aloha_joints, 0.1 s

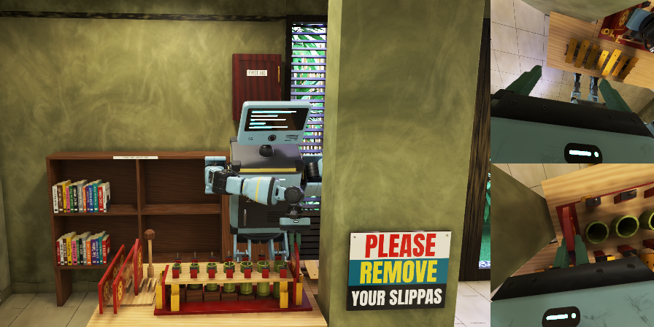R joints 123 -2 -97 65 -96 80 -112, 600 58 944, 26 -1 -96, 0 -100 1, 11. L joints 158 47 -91 95 122 -115 55, 430 266 1233, 0 0 -100, 0 -100 0, 110. Torso joints 402. Base. Camera 2142 -248 1538, -98 7 -17, 7 100 1
[2.755, 0.816, -1.586, 1.651, 2.136, -2.010, 0.964, 1.00, 2.145, -0.039, -1.698, 1.129, -1.672, 1.400, -1.955, 0.10, 0.402, 0.000, 0.000, 0.000]

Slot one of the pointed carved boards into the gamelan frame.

[2.755, 0.816, -1.586, 1.651, 2.137, -2.010, 0.964, 1.00, 2.133, -0.043, -1.708, 1.127, -1.681, 1.391, -1.950, 0.00, 0.402, 0.000, 0.000, 0.000]
